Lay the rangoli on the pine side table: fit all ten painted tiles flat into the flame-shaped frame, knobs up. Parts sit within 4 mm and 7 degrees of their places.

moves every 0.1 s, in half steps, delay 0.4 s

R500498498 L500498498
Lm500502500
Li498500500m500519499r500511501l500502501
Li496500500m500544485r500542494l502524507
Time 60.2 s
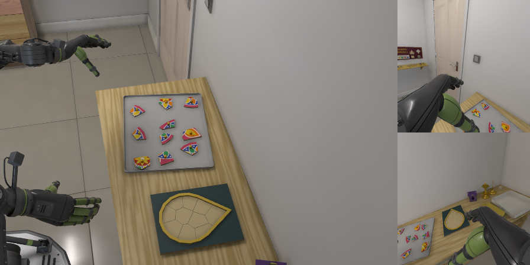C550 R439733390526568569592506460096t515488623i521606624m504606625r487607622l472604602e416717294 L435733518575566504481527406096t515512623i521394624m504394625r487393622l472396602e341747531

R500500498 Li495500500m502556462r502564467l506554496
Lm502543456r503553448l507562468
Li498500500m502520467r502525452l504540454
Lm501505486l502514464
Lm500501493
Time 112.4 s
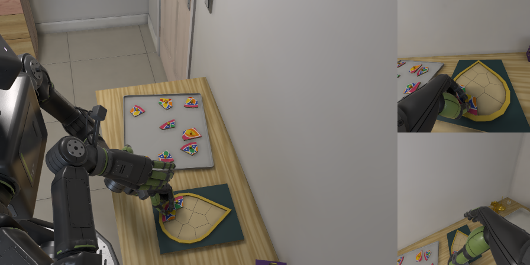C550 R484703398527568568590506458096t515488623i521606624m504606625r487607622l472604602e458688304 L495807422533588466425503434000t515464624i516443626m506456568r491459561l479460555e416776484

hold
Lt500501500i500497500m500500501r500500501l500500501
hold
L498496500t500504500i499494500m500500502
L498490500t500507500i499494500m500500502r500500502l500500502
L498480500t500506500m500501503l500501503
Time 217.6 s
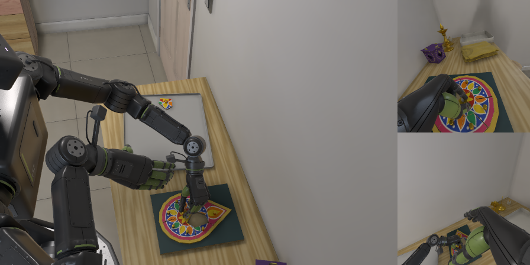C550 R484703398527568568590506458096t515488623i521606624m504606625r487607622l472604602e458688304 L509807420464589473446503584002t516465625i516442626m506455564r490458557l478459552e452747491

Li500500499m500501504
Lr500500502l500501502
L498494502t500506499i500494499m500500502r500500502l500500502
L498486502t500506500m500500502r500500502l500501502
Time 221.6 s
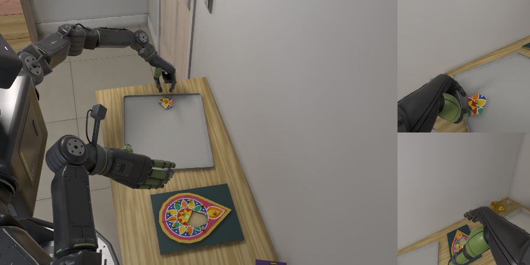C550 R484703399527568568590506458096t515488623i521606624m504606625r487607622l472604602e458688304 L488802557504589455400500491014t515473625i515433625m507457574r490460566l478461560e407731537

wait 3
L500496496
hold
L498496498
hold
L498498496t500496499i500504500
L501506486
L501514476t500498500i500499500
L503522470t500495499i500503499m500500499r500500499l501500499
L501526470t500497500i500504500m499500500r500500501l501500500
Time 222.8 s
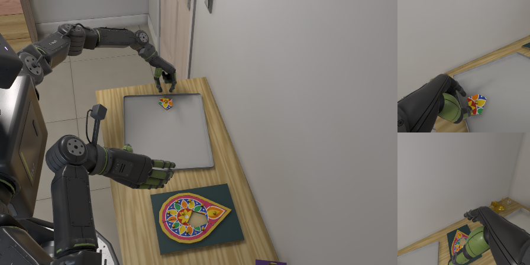C550 R484703399527568568590506458096t515488623i521606624m504606625r487607622l472604602e458688304 L488802557504589455400500491014t515473625i515433625m507457574r490460566l478461560e406731537

L501522476t500497500i500503500
L499514486t500498501i500502501r500500501
L499506494t499497500i500504500
Lt499496500
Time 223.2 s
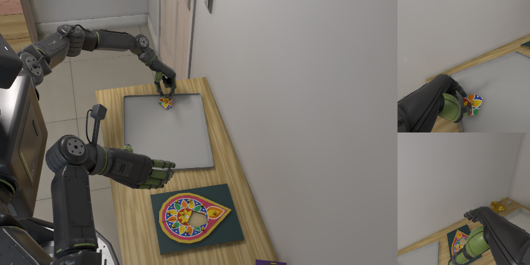C550 R484703399527568568590506458096t515488623i521606624m504606625r487607622l472604602e458688304 L488806553504589455400500491009t515470624i516435625m507457574r490460566l479461560e405732537

Lt499495500i500505500
Lt500496500i500505500
Lt500499500i500501500
L498496498t501495498i501505498m500500499r500499498l500500498
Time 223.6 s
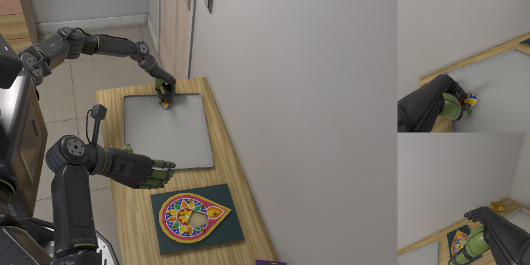C550 R484703399527568568590506458096t515488623i521606624m504606625r487607622l472604602e458688304 L488810549504589455400500491003t515466624i516439626m506457574r490460566l479461560e405734536

L498496498t501494497i501506497m501500497r500500497l500500497
L498494498t501491497i501508497
L498492498t501492498m500500497r500500497l501500497
L498490498m500500497r500500497
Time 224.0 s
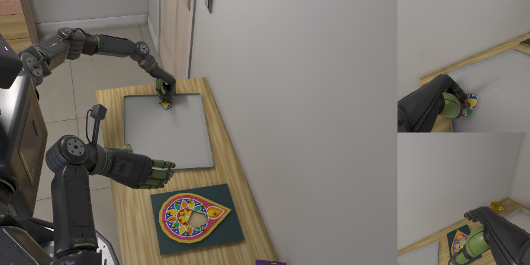C550 R484703399527568568590506458096t515488623i521606624m504606625r487607622l472604602e458688304 L488810549504589455400500491000t515464625i516442626m506457574r490460566l479461560e405734536

L500484498m500500497l501499498
L500478498m500500497r500500497l500500498
L498474498
L498474498m500500497r500499498l500499498
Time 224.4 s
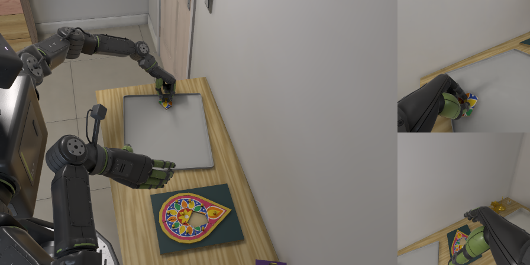C550 R484703399527568568590506458096t515488623i521606624m504606625r487607622l472604602e458688304 L488809549504589455400500491000t515463624i516443625m507457571r490460563l479461557e405733537

L498482498
hold
Lm500499498r499499499l500499499
hold
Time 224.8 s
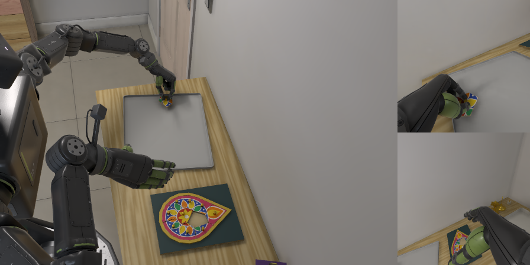C550 R484703399527568568590506458096t515488623i521606624m504606625r487607622l472604602e458688304 L488806549504589455400500491000t515463624i516443625m506456568r490460560l479461554e403731538

L500496498
L501490492500496500500r500499499
L502484484500492500500
L506478465502486500500
L510472445502480500500
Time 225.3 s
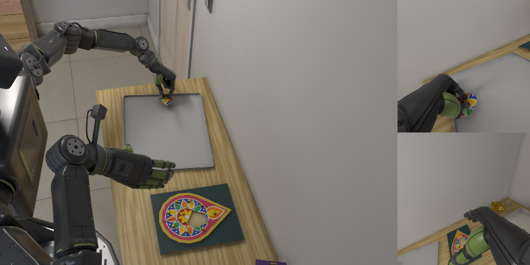C550 R484703399527568568590506458096t515488623i521606624m504606625r487607622l472604602e458688304 L488804549504589455400500491000t515463624i516443625m507455564r490459558l479459552e403730538

L511472432500480498500
L513474430500480498500e493456511
L515478430500482500500
L514482438498484500500
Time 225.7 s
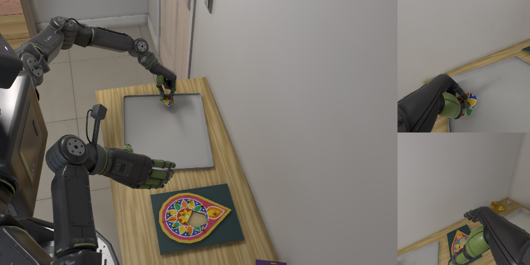C550 R484703399527568568590506458096t515488623i521606624m504606625r487607622l472604602e458688304 L490801544507590456401499483000t515463624i516443625m507455564r490458558l479459552e400726540

L510490443498486500500
L509490447498486500500
L510492445500486500500
L512494438500486500500
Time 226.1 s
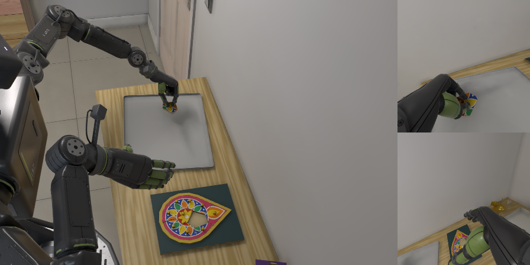C550 R484703399527568568590506458096t515488623i521606624m504606625r487607622l472604602e458688304 L493796529513590458405500470000t515463624i516443625m507455564r490458558l479459552e397717542

L515496430500482500500
L518498422500480500500
L521496411500476498500e535544484
L523496397500474498500e548554477
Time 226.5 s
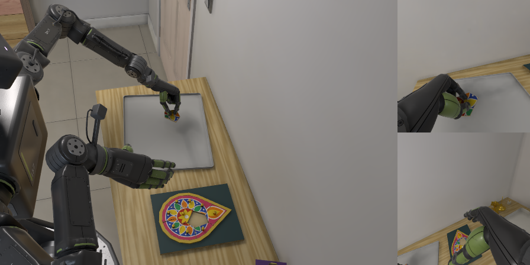C550 R484703399527568568590506458096t515488623i521606624m504606625r487607622l472604602e458688304 L495795518517589459408499461000t515463624i516443625m507455564r490458558l479459552e398716542

L525496391500474498500
L525496389500472500500
L523498391500472500500
L523498391502472500500
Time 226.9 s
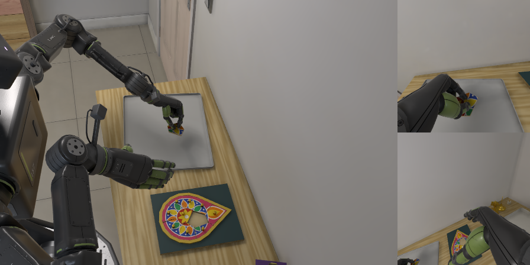C550 R484703399527568568590506458096t515488623i521606624m504606625r487607622l472604602e458688304 L500795500524589462415499447000t515463624i516443625m507455564r490458558l479459552e403724540

L521498391502474500500e580566415
L523498391500474500500e581556405
L523498391500472500500e575550394
L523500389500472500500e572544384
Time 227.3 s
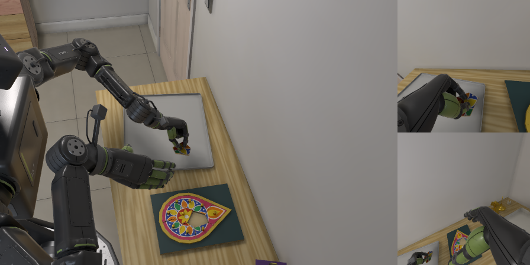C550 R484703399527568568590506458096t515488623i521606624m504606625r487607622l472604602e458688304 L506794476531589467428500431000t515463624i516443625m507455564r490458558l479459552e416740530

L523498391500474500500e566532379
L521500391500474500500e557524373
L519504397500474500500e545514373
L518510404500476500500e535506376
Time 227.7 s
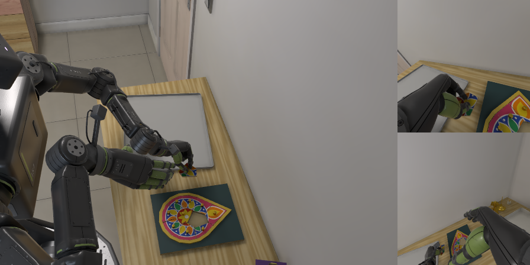C550 R484703399527568568590506458096t515488623i521606624m504606625r487607622l472604602e458688304 L511794452537589474444500417000t515463624i516443625m507455564r490458558l479459552e433753510

L516516420500478500500e523500391
L511524436500482500500e513498408
L508528457500488500500e505496435
L505526473498492500500e506492461
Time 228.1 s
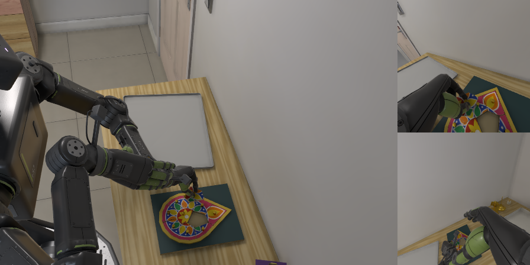C550 R484703398527568568590506458096t515488623i521606624m504606625r487607622l472604602e458688304 L516795430541589482461500408000t515463624i516443625m507455564r490458558l479459552e445758483

L503520490e506492483
L500512498e506494495
L498504502e504496500
L498500502
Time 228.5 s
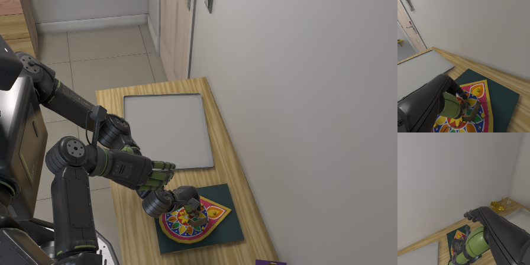C550 R484703398527568568590506458096t515488623i521606624m504606625r487607622l472604602e458688304 L519801417543590488473500404000t515463624i516443625m507455564r490458558l479459552e449758463

hold
hold
hold
hold
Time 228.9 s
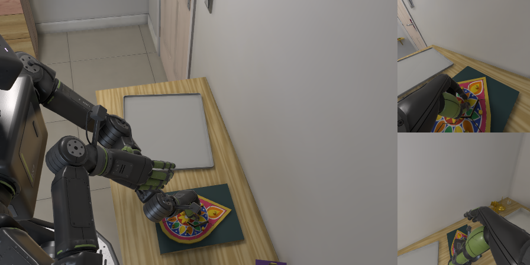C550 R484703398527568568590506458096t515488623i521606624m504606625r487607622l472604602e458688304 L519804416543589488474499404000t515463624i516443625m507455564r490458558l479459552e450757461

L496498504
hold
L498498504
hold
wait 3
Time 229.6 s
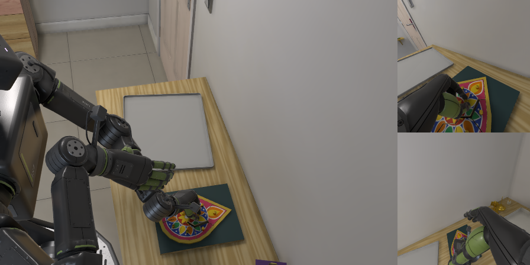C550 R484703398527568568590506458096t515488623i521606624m504606625r487607622l472604602e458688304 L519804416543589488474499404000t515463624i516443625m507455564r490458558l479459552e449757461

hold
hold
L500500498
L500504498e508492499
L500502498498502500500
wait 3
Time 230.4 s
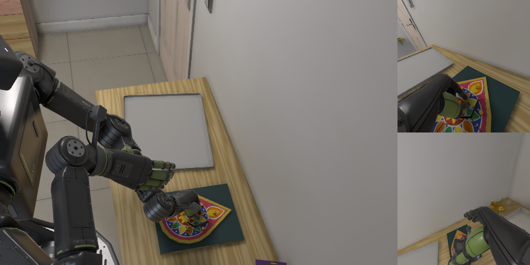C550 R484703398527568568590506458096t515488623i521606624m504606625r487607622l472604602e458688304 L519804416543589488474499404000t515463624i516443625m507455564r490458558l479459552e449757461

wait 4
L498498502e506492501
L498502502e508488501
L500506502e508490501
L498506502e506494499
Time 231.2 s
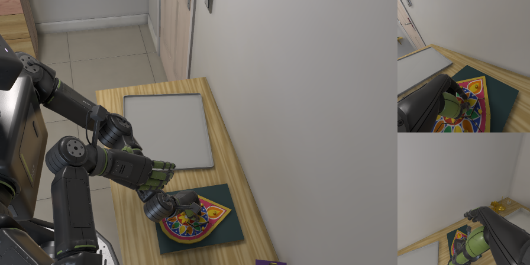C550 R484703398527568568590506458096t515488623i521606624m504606625r487607622l472604602e458688304 L520805416543589487473499404000t515463624i516443625m507455564r490458558l479459552e450756461

L498504502e506494499
L498502502e506492499
L498504502e506492499
L498504500e504494498
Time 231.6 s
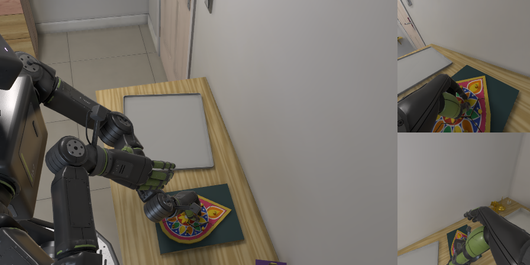C550 R484703398527568568590506458096t515488623i521606624m504606625r487607622l472604602e458688304 L520806416543589487473499404000t515463624i516443625m507455564r490458558l479459552e452754462

Le502498498
L498498500
hold
hold
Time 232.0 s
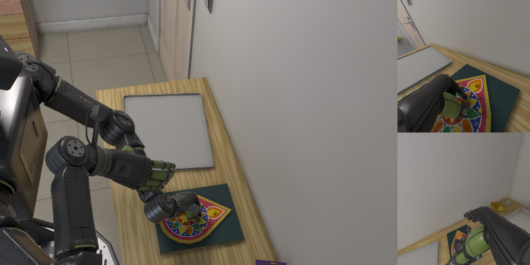C550 R484703398527568568590506458096t515488623i521606624m504606625r487607622l472604602e458688304 L520807416543589487473499404000t515463624i516443625m507455564r490458558l479459552e453753462

Lt501496499i501504499
Lt501500500i500501500
Lt500502500i500498500
Lt500503500i500497500
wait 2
L498492502t500508500i499494500m500501503r500500502l500501502
L498482502i499494500m500502504r500500504l500500503
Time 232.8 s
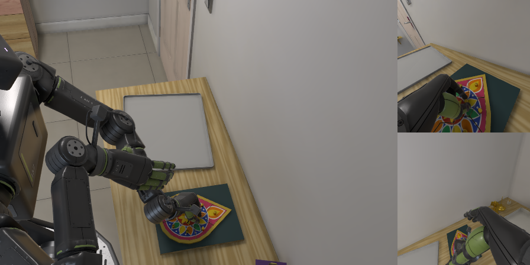C550 R484703398527568568590506458096t515488623i521606624m504606625r487607622l472604602e458688304 L520807416543589487473499404001t515465624i516441625m507455564r490458558l479459552e453752462

L496468502m500500503r500501503l500501503
L492452503500504500500m500502504
L483438508500510500500i500499500m500502504r500500502l500500502
L467430515500520500500m500501504r500500502l500500502e508484559
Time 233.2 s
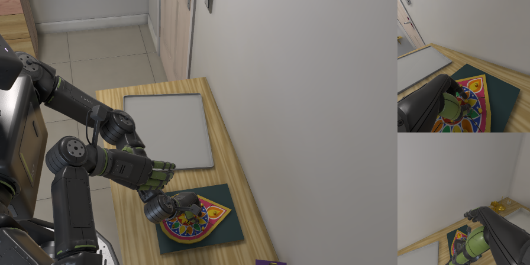C550 R484703398527568568590506458096t515488623i521606624m504606625r487607622l472604602e458688304 L520807416543590487473499404008t515469624i516437625m507456566r490458558l478459553e453752462

L452426523500526500500e504482576
L437428529500530500500m500499502r500500502l500500502e497484583
L431436529500532500500r500500502e490484579
L432446527500530500500r500500502e487484572
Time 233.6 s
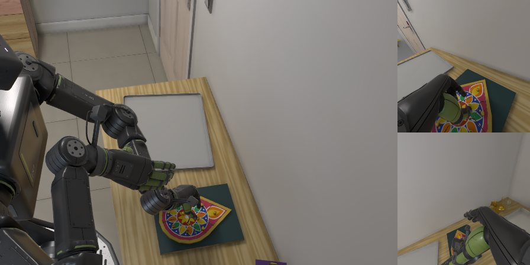C550 R484703398527568568590506458096t515488623i521606624m504606625r487607622l472604602e458688304 L517796417542590484468498405013t515473624i515433625m507458571r490459562l478460556e454751467

L440460522500526500500m499499501l501501501e486488560
L452480517500522502500r500501501e487492546
L467492513500516502500m500499501r500501501
L483498508500508500500
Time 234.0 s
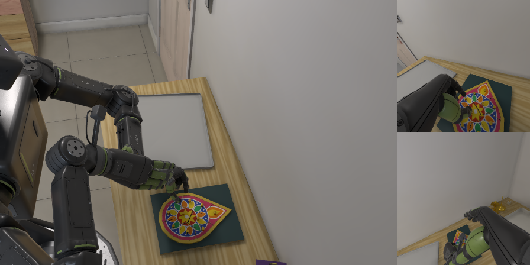C550 R484703398527568568590506458096t515488623i521606624m504606625r487607622l472604602e458688304 L504781423538589475447499415013t515474624i515433625m507458573r490459564l478460558e454747484

L490500503
hold
hold
hold
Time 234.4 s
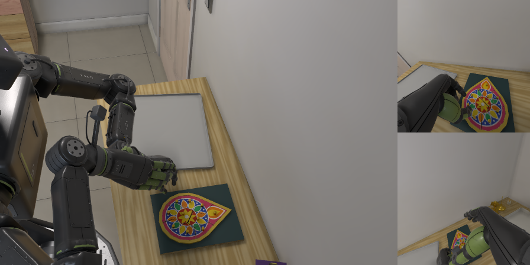C550 R484703398527568568590506458096t515488623i521606624m504606625r487607622l472604602e458688304 L495777426533590470436498423014t515474624i515433625m506457574r490460566l479461559e451745495

hold
hold
hold
hold
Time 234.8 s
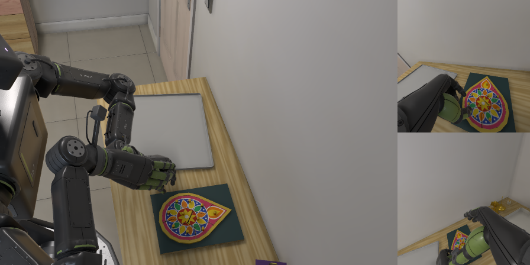C550 R484703398527568568590506458096t515488623i521606624m504606625r487607622l472604602e458688304 L494777426533589470435498424014t515474624i515433625m507457574r490460566l479461559e451745495

hold
hold
hold
hold
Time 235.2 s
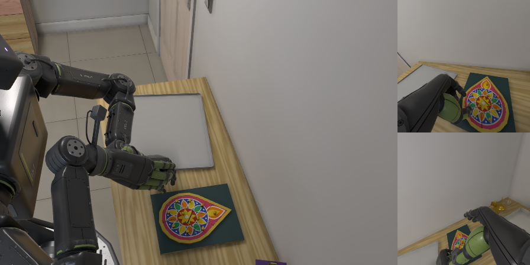C550 R484703398527568568590506458096t515488623i521606624m504606625r487607622l472604602e458688304 L494777426533589470435498424014t515474624i515433625m507457574r490460566l479461559e451745495

hold
hold
hold
hold
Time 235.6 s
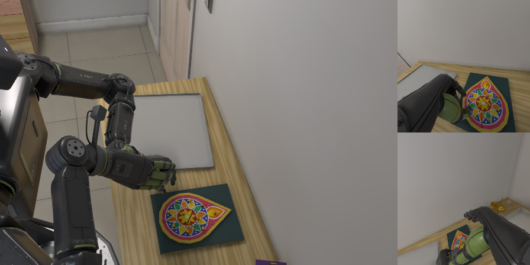C550 R484703398527568568590506458096t515488623i521606624m504606625r487607622l472604602e458688304 L494777426533589470435498424014t515474624i515433625m507457574r490460566l479461559e451745495

done
